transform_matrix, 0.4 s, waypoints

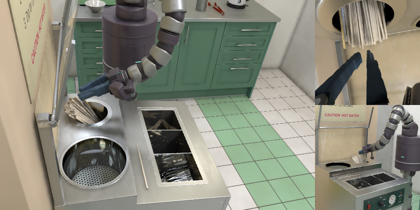R 449 -263 433, 0 -92 -39, 100 0 0, 20. Camera 1455 -234 1153, -76 23 -60, 22 97 9
matrix: -0.002 1.000 -0.002 0.449 0.386 -0.001 -0.922 -0.263 -0.922 -0.002 -0.386 0.433; gripper: 0.020

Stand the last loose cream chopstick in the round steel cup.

matrix: -0.131 0.989 0.071 0.456 0.443 0.123 -0.888 -0.236 -0.887 -0.085 -0.454 0.448; gripper: 0.000
